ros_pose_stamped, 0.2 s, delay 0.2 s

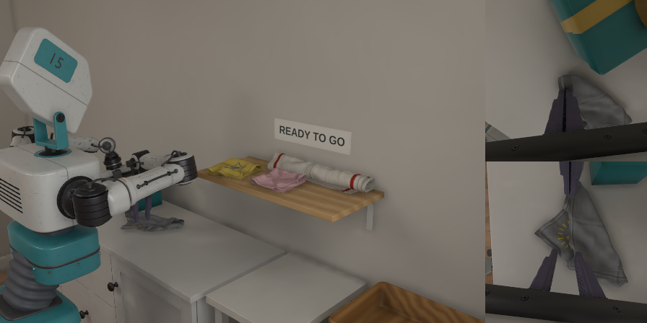R 446 153 100, 12 30 -95, 97 -24 5, 34. L 472 296 91, 9 -26 -96, 91 -37 19, 2. Base. Camera -529 -1360 839, 68 68 -29, 71 -71 -1
right_pose: {position: {x: 0.4457, y: 0.1535, z: 0.1000}, orientation: {x: -0.775, y: -0.611, z: -0.142, w: 0.080}}
right_gripper: {position: 0.0341}
left_pose: {position: {x: 0.4723, y: 0.2956, z: 0.0914}, orientation: {x: 0.828, y: 0.544, z: -0.033, w: 0.134}}
left_gripper: {position: 0.0020}
base: {forward: 0.0000, left: 0.0000, turn_left: 0.000}

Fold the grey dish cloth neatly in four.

right_pose: {position: {x: 0.4246, y: 0.1808, z: 0.1003}, orientation: {x: -0.852, y: -0.491, z: -0.163, w: 0.077}}
left_pose: {position: {x: 0.4723, y: 0.2957, z: 0.0913}, orientation: {x: 0.828, y: 0.544, z: -0.032, w: 0.133}}
left_gripper: {position: 0.0030}
base: {forward: 0.0001, left: -0.0001, turn_left: 0.000}
